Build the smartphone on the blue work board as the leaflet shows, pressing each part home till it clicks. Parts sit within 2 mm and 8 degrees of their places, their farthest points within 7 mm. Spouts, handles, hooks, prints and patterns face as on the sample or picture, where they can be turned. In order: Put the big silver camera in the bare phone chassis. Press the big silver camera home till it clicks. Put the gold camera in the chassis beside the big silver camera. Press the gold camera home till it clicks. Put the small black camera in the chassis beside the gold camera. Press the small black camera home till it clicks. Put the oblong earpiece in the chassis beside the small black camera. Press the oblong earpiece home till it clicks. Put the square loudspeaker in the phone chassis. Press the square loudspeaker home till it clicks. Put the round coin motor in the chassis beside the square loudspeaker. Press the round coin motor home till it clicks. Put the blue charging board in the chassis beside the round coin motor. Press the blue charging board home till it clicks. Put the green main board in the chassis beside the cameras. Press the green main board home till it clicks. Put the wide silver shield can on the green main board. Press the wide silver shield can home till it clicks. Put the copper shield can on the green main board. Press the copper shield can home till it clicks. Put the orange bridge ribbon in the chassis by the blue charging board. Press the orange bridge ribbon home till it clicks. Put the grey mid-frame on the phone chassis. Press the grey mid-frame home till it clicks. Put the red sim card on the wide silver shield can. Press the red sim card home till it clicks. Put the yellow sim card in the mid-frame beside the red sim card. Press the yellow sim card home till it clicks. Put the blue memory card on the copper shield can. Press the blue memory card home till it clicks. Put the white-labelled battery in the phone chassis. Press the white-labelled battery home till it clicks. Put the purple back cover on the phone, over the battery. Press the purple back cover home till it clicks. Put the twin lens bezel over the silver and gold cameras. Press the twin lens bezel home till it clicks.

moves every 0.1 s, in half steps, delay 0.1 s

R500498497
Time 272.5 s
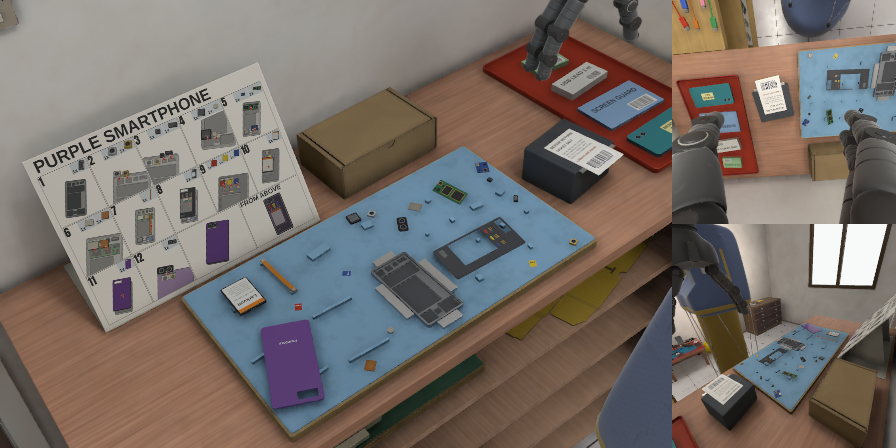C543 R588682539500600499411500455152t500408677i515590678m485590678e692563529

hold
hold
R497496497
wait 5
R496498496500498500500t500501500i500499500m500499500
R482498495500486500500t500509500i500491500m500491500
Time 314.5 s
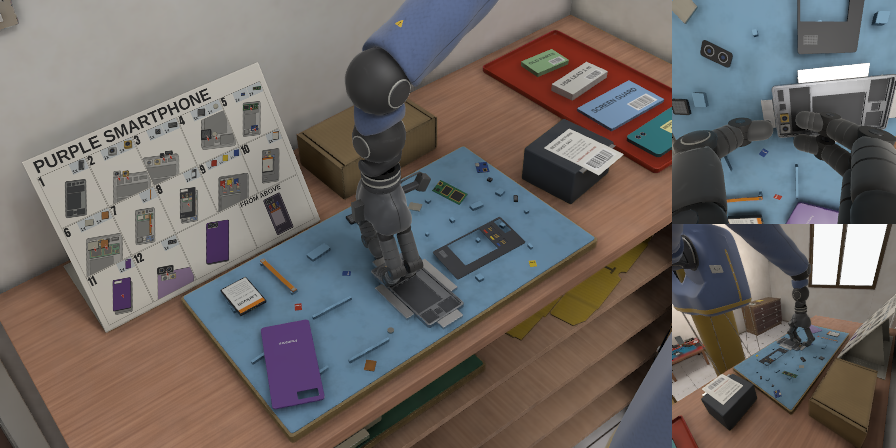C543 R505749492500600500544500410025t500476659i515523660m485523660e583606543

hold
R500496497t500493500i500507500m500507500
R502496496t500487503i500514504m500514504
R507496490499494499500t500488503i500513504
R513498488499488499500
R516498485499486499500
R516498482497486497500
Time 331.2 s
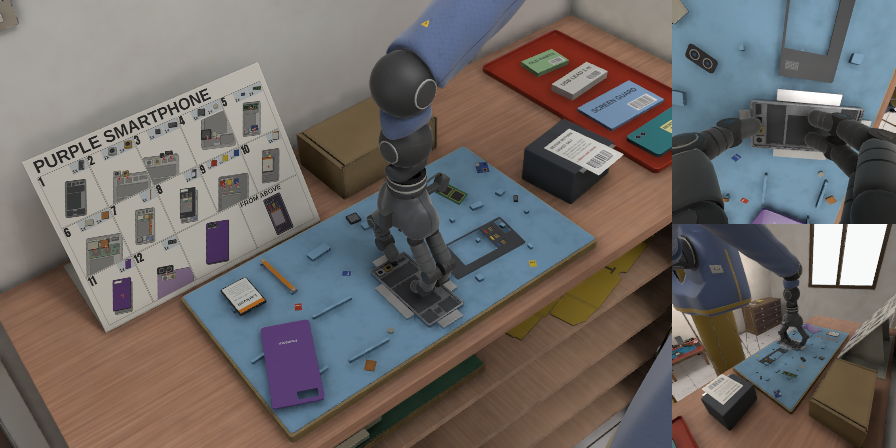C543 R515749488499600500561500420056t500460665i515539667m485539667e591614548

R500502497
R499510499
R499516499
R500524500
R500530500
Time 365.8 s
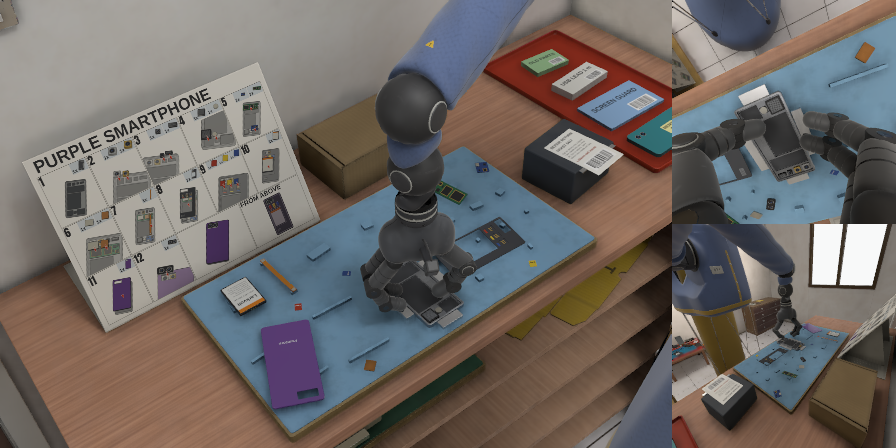C543 R518746474501600500401501487036t500470659i515528661m485528660e588615547

R539496590500512500500i500488500m500489500e590494536
R537496589500512500500t500503500i500495500m500495500e588498532
R536496590501512499500t500507500i500495500m500496500e584498528
R537494591503514500500t500502499i500498499m500498499e583498523
R537498589503514500500t500506497i500493497m500493497e581502522
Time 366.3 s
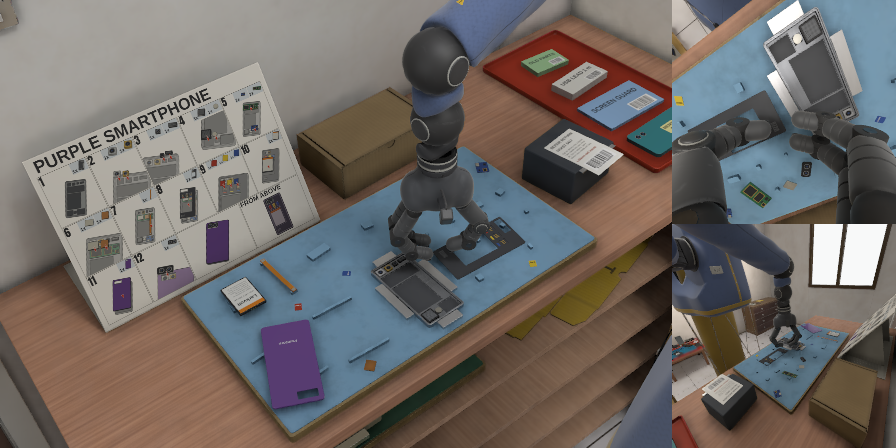C543 R528745500501600500400501499019t500476659i515517660m485517660e612613555

R537498589500512500500t500505500i500499500m500499500e580502518
R539498590500512500500e576502513
R537498591501512499500t500504501e572502512
R536498590503512500500t500505497i500496498m500496498e566504509
R537500589503514500500t500502500i500501500m500501500e565506507
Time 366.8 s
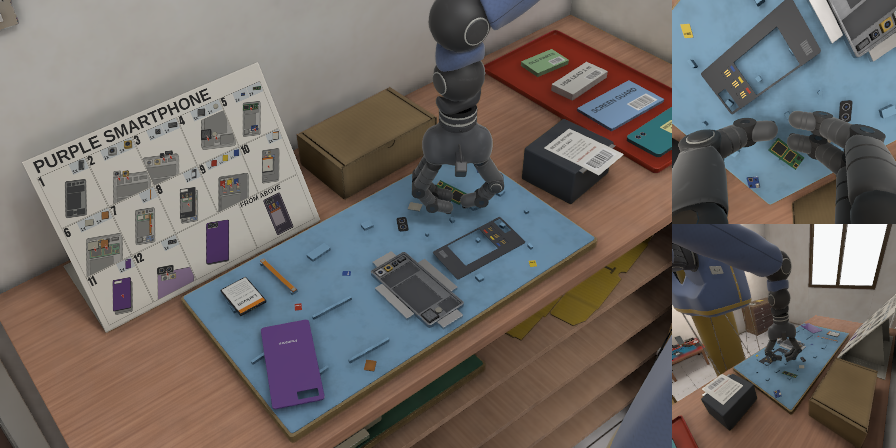C543 R539746526501600500401501511011t500482658i515515660m485515660e633613559

R537500589500514500500t500500501e556506504
R536502590500512500500e552504503
R533504584503512500500
R531504573503510500500
R524506554501508499500
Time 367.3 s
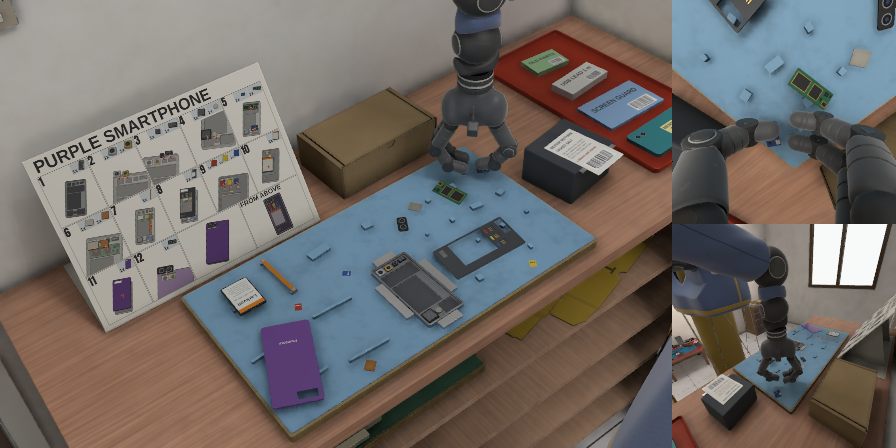C543 R549747552500600500403500523010t500483659i515516660m485516660e647614560

R515508536
R507504516503502500500
R501498501
hold
R499496496500500500500
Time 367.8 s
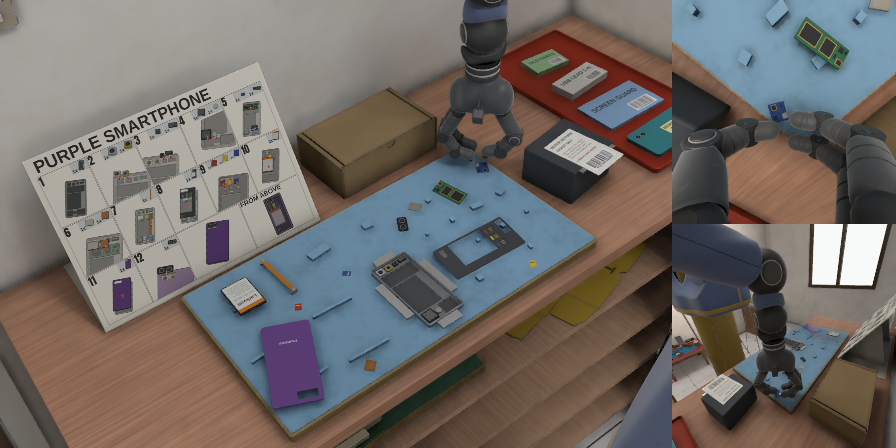C543 R552749559501600500404500527010t500483659i515516660m485516660e649615560

hold
R500498497
R500504497
R500512497
R499514499
R499512499
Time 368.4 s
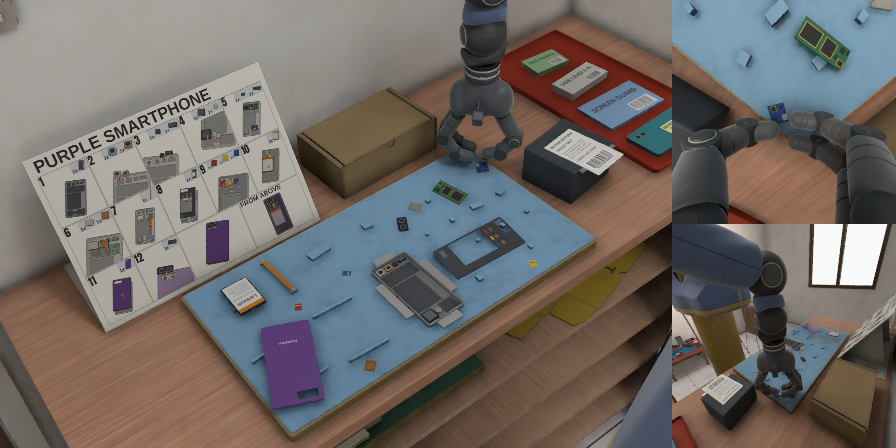C543 R552751559501600500404501527010t500483659i515516660m485516660e648617560

R500508497
R500504497
R500500497
hold
hold
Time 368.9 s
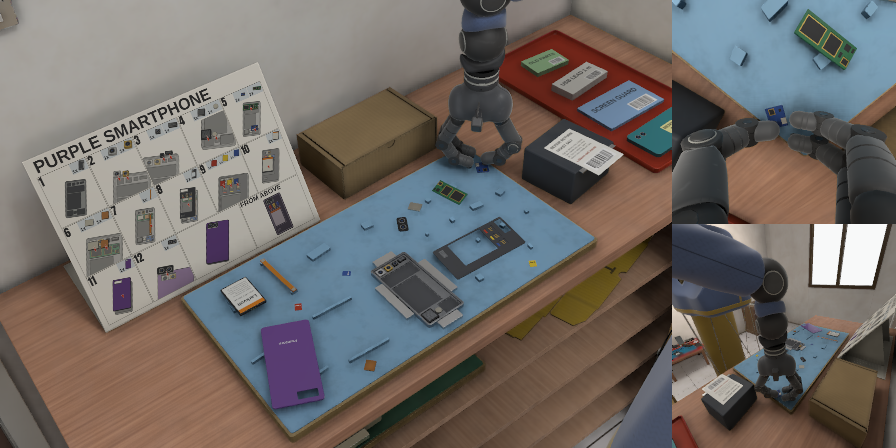C543 R551753559501600500404501527010t500483659i515516660m485516660e648618560

Rt500505500i500495500m500495500
hold
Rt500505500i500495500m500495500
Rt500504500i500495500m500495500
Rt500504500i500495500m500495500
Rt500499500i500499500m500500499
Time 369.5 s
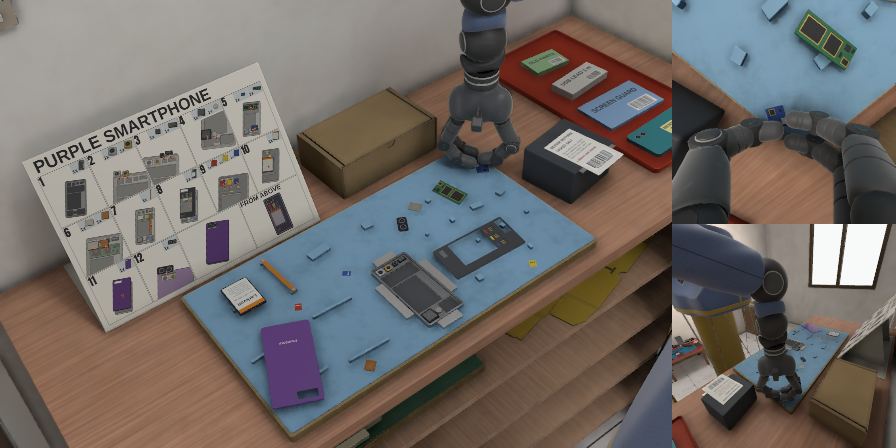C543 R551753559501600500404501527000t500489659i515510661m485509660e648618560

Rt500501498i500498498m500500499
Rt500503497i500497497m500500499
Rt500504497i500497497m500498499
Rt500505498i500495498m500497499
Rt500504498
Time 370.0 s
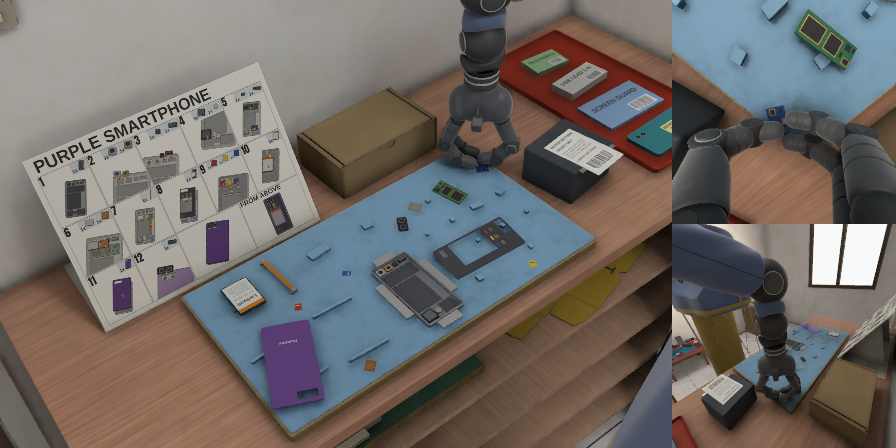C543 R551753559501600500404501527000t500489658i515511660m485508659e648618560

hold
Rt500504498i500494497
R500496497m500499500
R500492497e500494500
R500486497
